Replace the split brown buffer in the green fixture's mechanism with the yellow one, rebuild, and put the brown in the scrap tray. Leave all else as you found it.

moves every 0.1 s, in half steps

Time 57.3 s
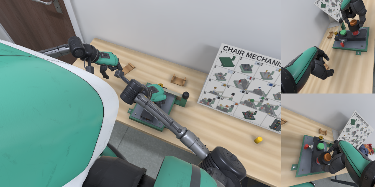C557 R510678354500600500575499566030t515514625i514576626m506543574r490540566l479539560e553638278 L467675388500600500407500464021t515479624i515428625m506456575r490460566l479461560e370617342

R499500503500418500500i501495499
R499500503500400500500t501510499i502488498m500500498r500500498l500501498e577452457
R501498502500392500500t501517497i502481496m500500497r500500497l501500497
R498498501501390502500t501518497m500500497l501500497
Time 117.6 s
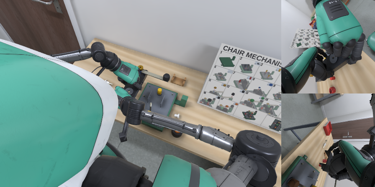C557 R480679357526579556409501541033t515514624i515580625m506545563r490543556l478542551e565621284 L486676374509597523409499541032t514483624i514418625m506455563r490457556l478459551e383621348

R423546530 L423540530e454488481
R430546529 L428540530e462492479
R438550523 L436542524e473496484
R456550515 L455542518e484502488
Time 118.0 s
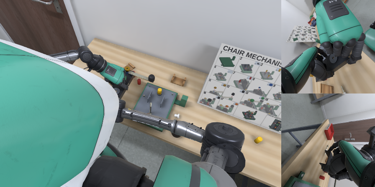C557 R466688363526579556409501541033t515514624i515580625m506545563r490543556l478542551e550628293 L472686380509597522409500541032t514483624i514418625m506455563r490457556l478459551e375620344

R475552509 L474544510e497510493
R492552501 L488544503e507516495
R499552498 L497544499e511516495
R503548497 L501538497
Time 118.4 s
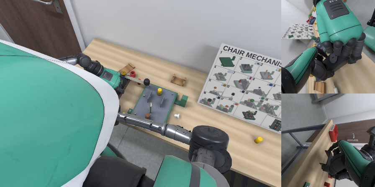C557 R462699364526579556409501540033t515514624i515580625m506545563r490543556l478542551e544633292 L468697382509597522409499541032t514483624i514418625m506455563r490457556l478459551e376623342

R501540497 L499532498
R499524498 L497516499
hold
L500492500
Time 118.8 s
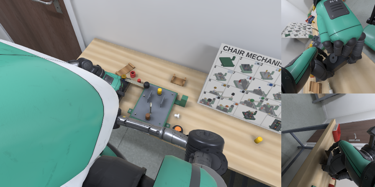C557 R462704364525579556408501540033t514514624i515580625m506545563r490543556l478542551e542635291 L468702382509597522409499541032t515483624i514418625m506455563r490457556l478459551e377625342

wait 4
L502492499
hold
hold
R501500497498500501500
hold
